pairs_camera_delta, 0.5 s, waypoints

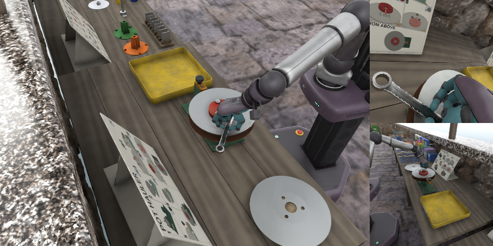R 143 20 1023, 3 70 71, -95 -20 24, 5, tips 18 32 107, 18 59 109, 7 44 66, -10 42 59, -22 40 53. Base. Camera 1674, 1 -68 -73

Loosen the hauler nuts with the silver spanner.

position x=+1 y=-7 z=+6 rotation rx=+0.0 ry=+0.3 rz=+0.3 grip=-5 thumb thumb_x=+0 thumb_y=+4 thumb_z=-3 index index_x=+1 index_y=-5 index_z=-3 middle middle_x=+0 middle_y=+0 middle_z=+0 ring ring_x=+0 ring_y=+0 ring_z=-1 little little_x=+1 little_y=+1 little_z=-1 | base forward=+0 left=+0 turn_left=+0.0
